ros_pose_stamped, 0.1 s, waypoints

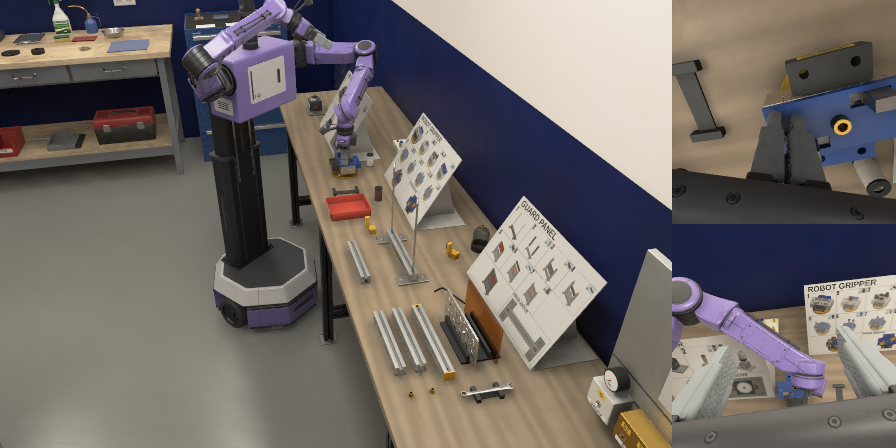R 389 48 560, 47 67 -57, 82 -57 0, 94. L 445 88 82, -1 0 -100, -43 90 0, 8. Base. Camera 1741 -1558 1138, -53 65 -54, 78 63 -2
right_pose: {position: {x: 0.3889, y: 0.0479, z: 0.5597}, orientation: {x: -0.787, y: -0.409, z: -0.409, w: 0.215}}
right_gripper: {position: 0.0940}
left_pose: {position: {x: 0.4448, y: 0.0883, z: 0.0819}, orientation: {x: 0.223, y: -0.975, z: 0.000, w: 0.003}}
left_gripper: {position: 0.0083}
base: {forward: 0.0000, left: 0.0000, turn_left: 0.000}

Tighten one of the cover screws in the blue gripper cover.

right_pose: {position: {x: 0.3890, y: 0.0487, z: 0.5601}, orientation: {x: -0.788, y: -0.406, z: -0.410, w: 0.213}}
left_pose: {position: {x: 0.4460, y: 0.0887, z: 0.0818}, orientation: {x: 0.221, y: -0.975, z: -0.001, w: 0.003}}
left_gripper: {position: 0.0003}
base: {forward: -0.0002, left: 0.0000, turn_left: 0.000}
